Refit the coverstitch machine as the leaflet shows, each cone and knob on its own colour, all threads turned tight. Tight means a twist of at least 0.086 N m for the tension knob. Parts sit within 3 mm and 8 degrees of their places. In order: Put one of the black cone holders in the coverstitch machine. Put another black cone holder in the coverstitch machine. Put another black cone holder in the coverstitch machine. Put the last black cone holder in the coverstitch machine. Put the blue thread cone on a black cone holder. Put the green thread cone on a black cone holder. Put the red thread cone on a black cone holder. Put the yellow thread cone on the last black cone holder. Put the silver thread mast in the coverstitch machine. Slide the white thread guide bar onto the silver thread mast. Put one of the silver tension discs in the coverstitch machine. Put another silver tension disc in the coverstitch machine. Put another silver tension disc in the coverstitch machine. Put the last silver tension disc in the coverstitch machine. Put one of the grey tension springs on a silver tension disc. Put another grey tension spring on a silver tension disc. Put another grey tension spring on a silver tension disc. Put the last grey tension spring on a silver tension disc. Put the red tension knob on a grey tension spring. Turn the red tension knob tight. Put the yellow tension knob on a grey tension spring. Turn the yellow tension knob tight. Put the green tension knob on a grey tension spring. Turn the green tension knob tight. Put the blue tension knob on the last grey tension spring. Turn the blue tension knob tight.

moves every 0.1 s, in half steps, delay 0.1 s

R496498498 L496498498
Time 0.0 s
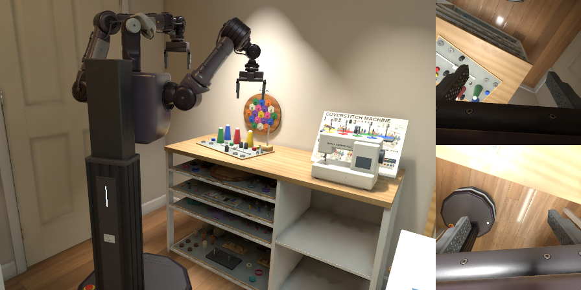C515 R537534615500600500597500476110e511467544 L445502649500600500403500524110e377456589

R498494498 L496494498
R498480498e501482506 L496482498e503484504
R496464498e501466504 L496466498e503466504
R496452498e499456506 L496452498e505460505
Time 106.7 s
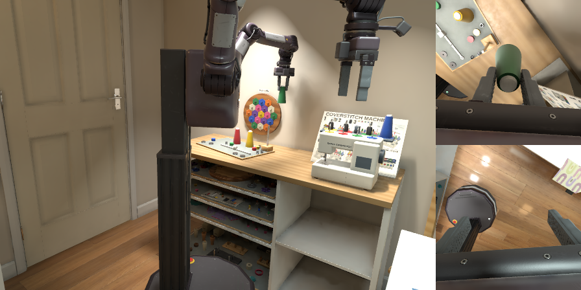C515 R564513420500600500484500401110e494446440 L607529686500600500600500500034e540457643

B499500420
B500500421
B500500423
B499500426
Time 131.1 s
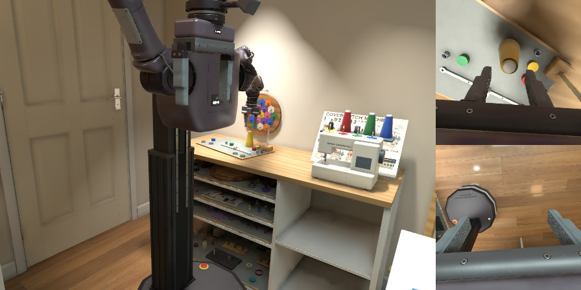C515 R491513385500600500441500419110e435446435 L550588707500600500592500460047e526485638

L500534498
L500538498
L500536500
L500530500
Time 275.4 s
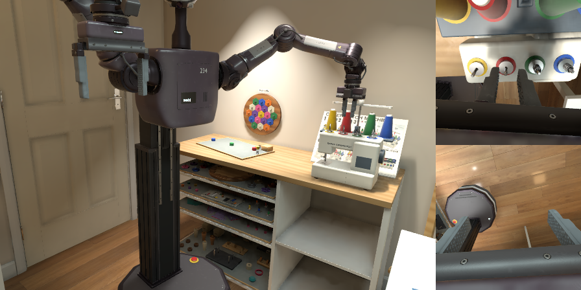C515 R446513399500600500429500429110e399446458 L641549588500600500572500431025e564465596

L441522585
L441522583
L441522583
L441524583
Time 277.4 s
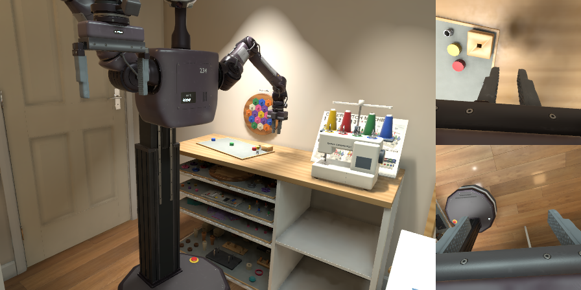C515 R447513399500600500429500430110e399446457 L581591677500600500572500431025e531476637

L448550574
L449552572
L453548567
L461540558
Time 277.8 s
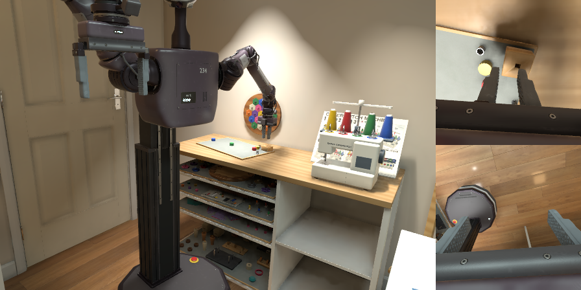C515 R447513399500600500429500430110e399446457 L570603693500600499572500431025e532487641

L468530544
L476520529
L486510516
L493502507
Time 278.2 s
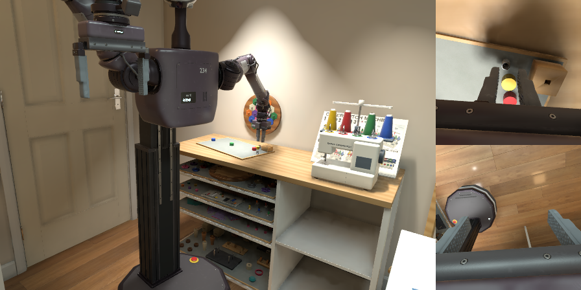C515 R447513399500600500429500430110e399446457 L566608700500600500572500431025e532494643

hold
hold
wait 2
L498514500
L498528500
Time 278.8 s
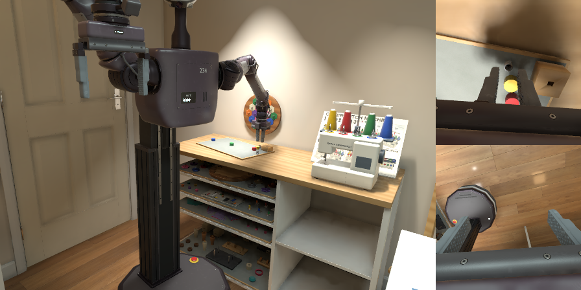C515 R447513399500600500429500430110e399446457 L565609701500600500572500431025e532495643

L500530500e495532505
L500526500e485538510
L498520502e487534510
L496514500e491528507
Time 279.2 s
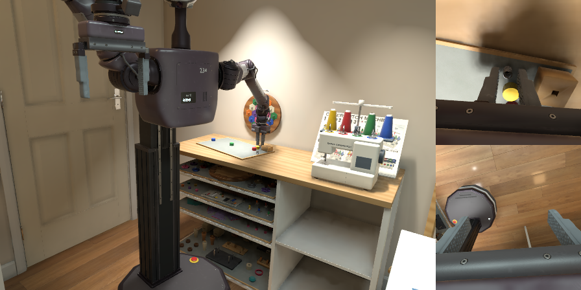C515 R447513399500600500429500429110e399446457 L566616701500600500572500431025e530503644

L496506500
hold
hold
hold
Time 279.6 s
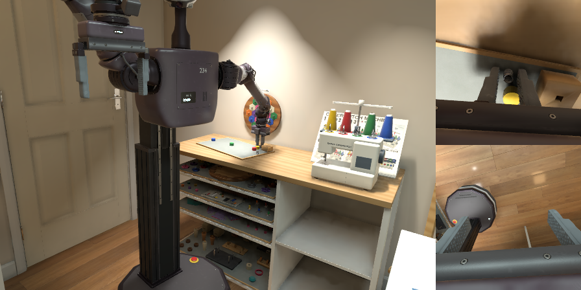C515 R447513399500600500429500430110e399446457 L566617701500600500572500431025e529505644

hold
hold
hold
L498500500
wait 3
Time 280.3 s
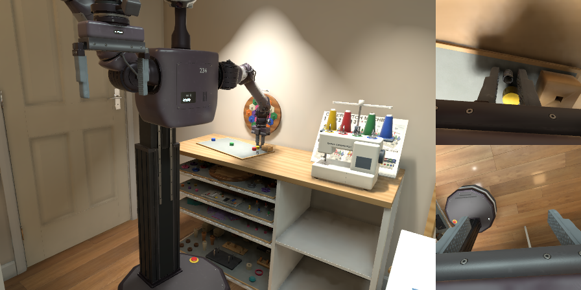C515 R447513399500600500429500430110e399446457 L566617701500600500572500431025e530505644

L498498500500500500497
hold
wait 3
L498498500500500500497
hold
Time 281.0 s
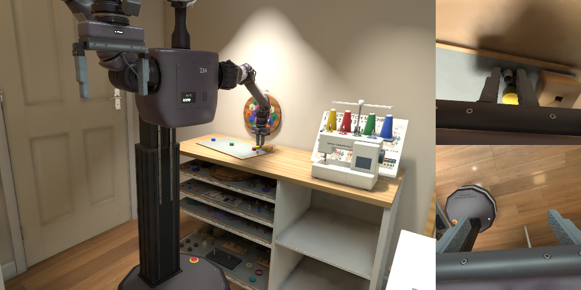C515 R447513399500600500429500430110e399446457 L566617701500600500572500431019e530505644

L496498500500500500497
hold
L498498500500500500497
hold
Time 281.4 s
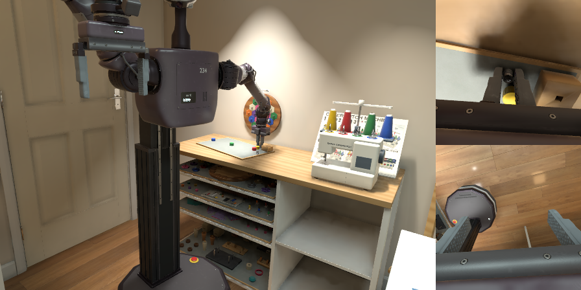C515 R447513399500600500429500430110e399446457 L566617701500600500572500431013e530505644

L498498500500500498497
hold
L498498500500500500497
L498488500
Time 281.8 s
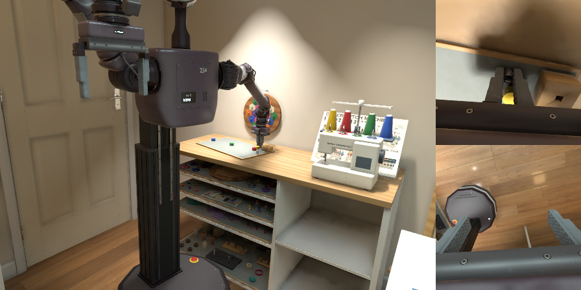C515 R446513399500600500429500429110e399446457 L566617701500600500572500431013e529505644

L498468500
L499442496
L504416486
L513404473
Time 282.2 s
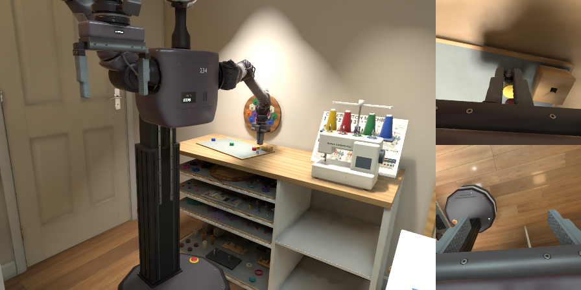C515 R447513399500600500429500430110e399446457 L566608700500600500572500431013e527495644

L526410453e479434491
L538426434
L546444423
L551458416
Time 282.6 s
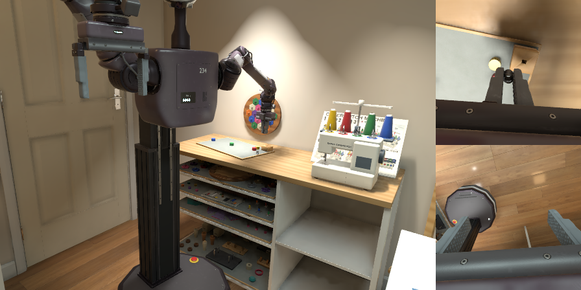C515 R446513399500600500429500430110e399446457 L575588686500600501572500431013e523481642

L551466412
L551468412
L551466412
L551466412e513494494
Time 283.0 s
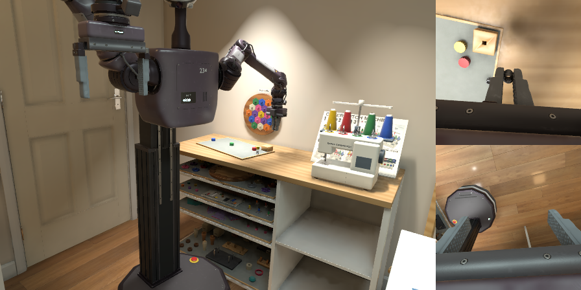C515 R447513399500600500429500430110e399446457 L587581667500600500572500431013e525476639

L551466412
L551466412
L551466414
L551466412
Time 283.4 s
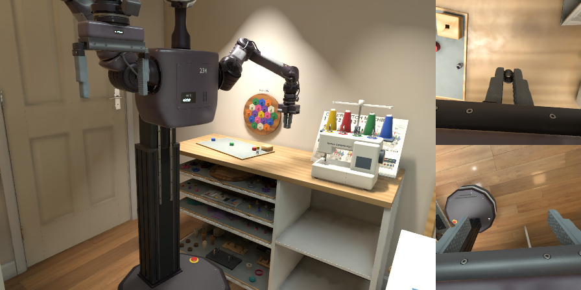C515 R447513399500600500429500430110e399446457 L597574649500600500572500431013e530475637

L551466412
L551466414
L551466414e550490468
L551466412e554472452
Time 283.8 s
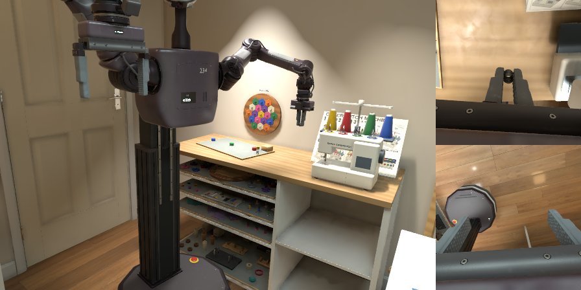C515 R447513399500600500429500429110e399446458 L610567630500600500572500431013e540475633

L551466412e555478450
L551466412e553482448
L551466412e552478438
L551464412500500498500e551476430
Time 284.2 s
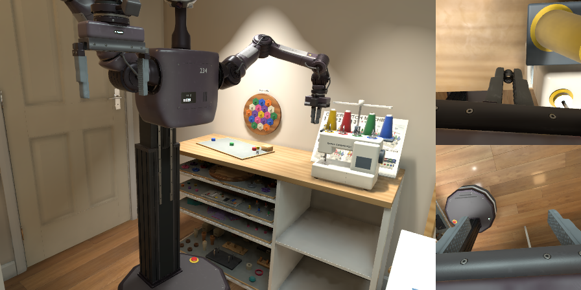C515 R447513399500600500429500429110e399446458 L623559608500600500572501431013e551470620

L551464412e549482428
L551464414
L547468417
L539478428
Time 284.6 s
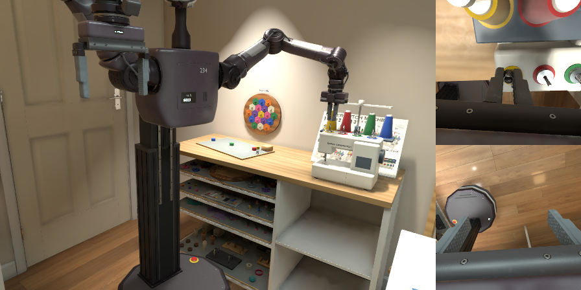C515 R447513399500600500429500429110e399446458 L634552591500600501572500431013e562466604

L531492445
L520508466
L508520485
L500518496
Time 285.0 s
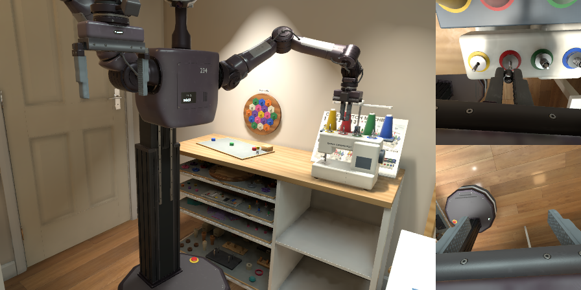C515 R447513399500600500429500429110e398446458 L640553580500600501572501431013e566468595

L498508500
hold
hold
L494498501
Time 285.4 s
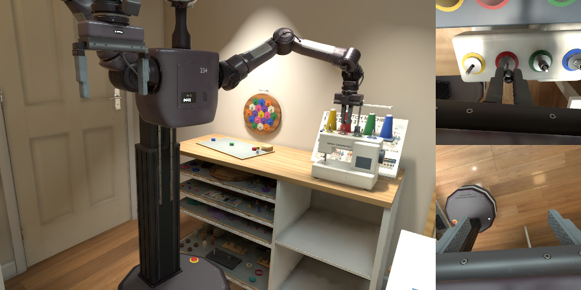C515 R446513399500600500429500430110e399446458 L641555579500600501572500431013e566468596

L492500503
L494502503
L496506501
L496510501
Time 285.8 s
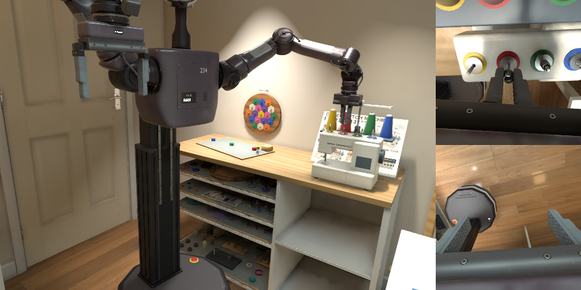C515 R446513399500600500429500430110e399446458 L640555580500600501572500431013e566469597

L498510500
L498506500
hold
hold
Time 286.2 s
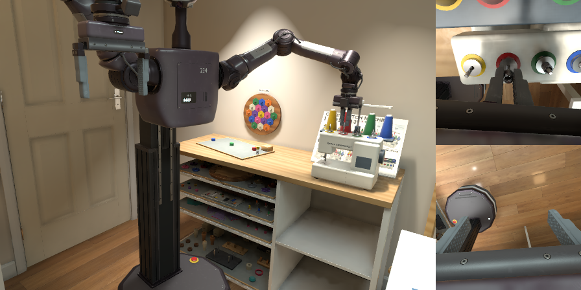C515 R447513399500600500429500430110e399446458 L640557580500600501572500431013e567469597

hold
hold
L498506502
L498516500
L496522500
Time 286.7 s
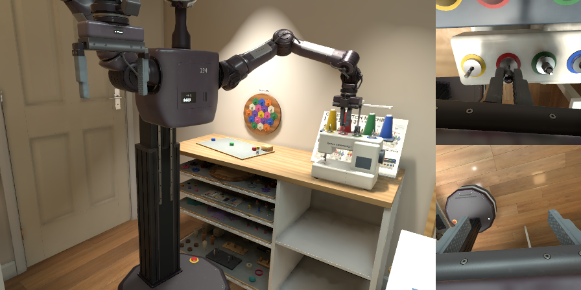C515 R446513399500600500429500429110e399446458 L640559580500600501572500431013e567470597

L496520501
L498514502
L498508500
L498504500
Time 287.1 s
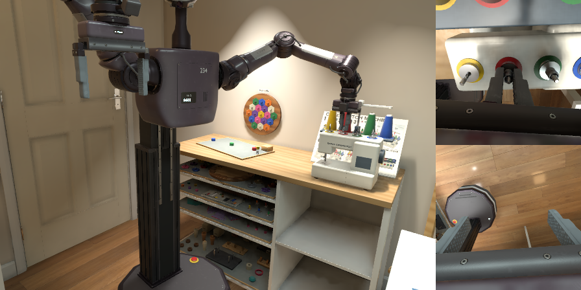C515 R447513399500600500429500430110e399446458 L640563580500600501572500431013e568472598

hold
hold
hold
L496500501500500500512
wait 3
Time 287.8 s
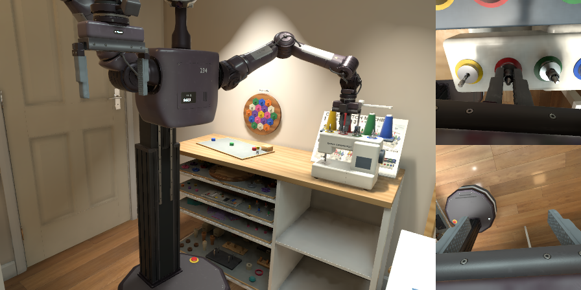C515 R446513399500600500429500430110e399446458 L640563580500600501572500431018e568472598

hold
hold
L498486500
L498466500
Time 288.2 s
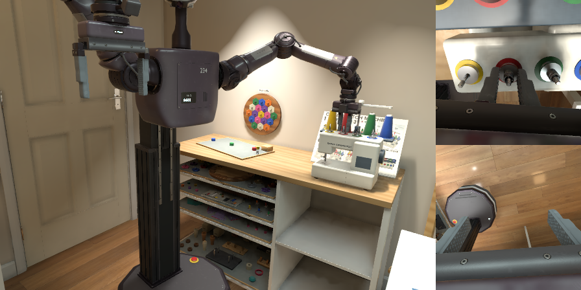C515 R447513399500600500429500430110e399446458 L640563580500600501572500431025e568472598

L496446501
L494430503
L484434512
L470456527
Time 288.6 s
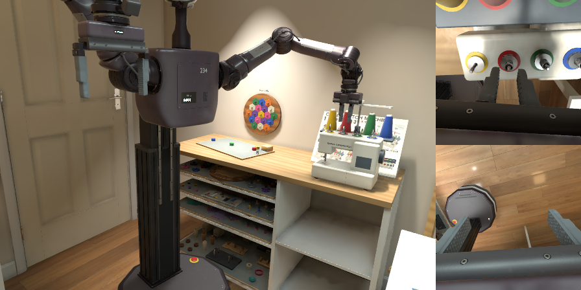C515 R447513399500600500429500430110e399446458 L639550581501600500572500431025e564466597

L454484545
L442508563e458490563
L430522574e449494570
L426526575e445502572
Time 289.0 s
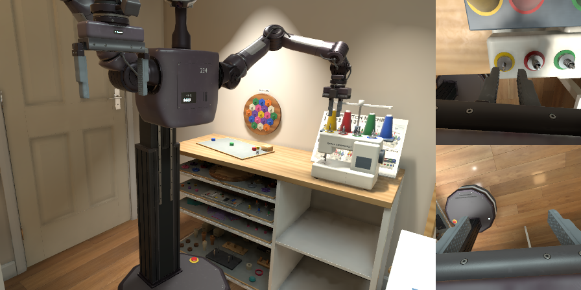C515 R447513399500600500429500429110e399446458 L627550594501600500572500431025e554463612

L429528572e445506566
L429532570e445504554
L429536570e442502547
L429538572e444506543
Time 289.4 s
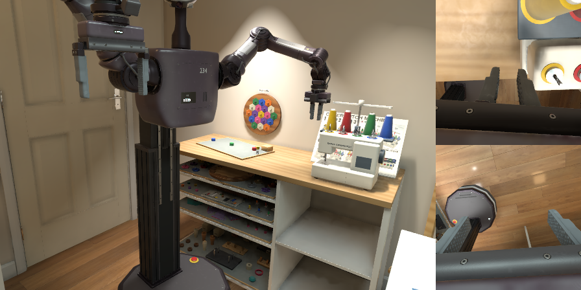C515 R447513399500600500429500430110e399446458 L609559611501600500572500431025e540464625

L431540572
L433544570
L433546568
L433550566
